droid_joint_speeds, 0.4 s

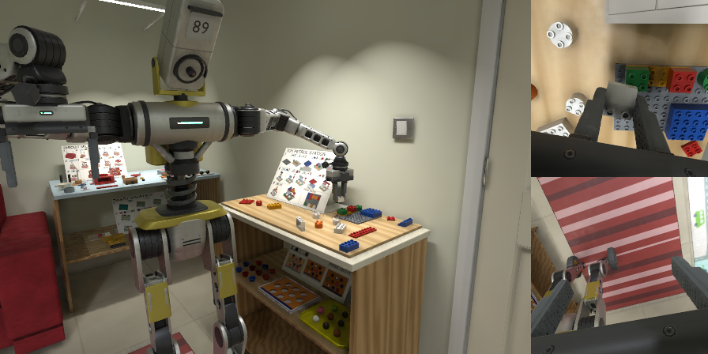R joints 107 75 -83 117 -75 108 -136, 350 -330 351, 0 0 -100, 0 -100 0, 110. L joints 87 128 -113 87 94 -65 129, 62 656 105, 0 -1 -100, 14 99 -1, 30. Torso joints 481. Base. Camera 1003 -310 442, -83 52 -18, 54 84 -2

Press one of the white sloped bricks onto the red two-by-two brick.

[-0.01, 0.01, -0.01, 0.01, -0.01, -0.02, -0.01, 0.00, 0.46, -0.51, -0.47, -1.21, 0.34, -0.02, -0.31, 1.00, 0.008, 0.000, 0.000, 0.000]
